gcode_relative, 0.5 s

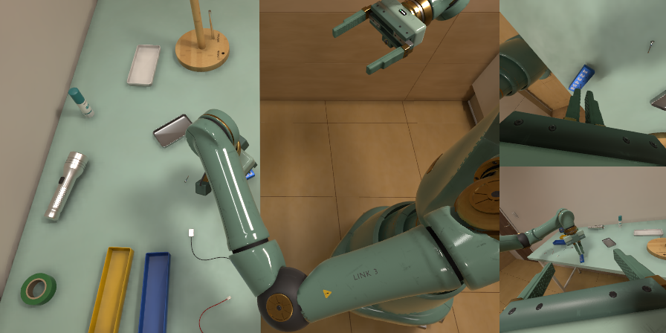R 422 17 243, 37 90 -25, 92 -39 -4, 110. L 493 303 52, 1 -28 -96, 100 -1 2, 10. Camera 232 554 748, 31 -34 -89, -75 -66 -1

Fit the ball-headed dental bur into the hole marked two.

T1 G91 G1 X0.0 Y0.1 Z0.0
T2 G91 G1 X-5.2 Y-5.9 Z-13.3
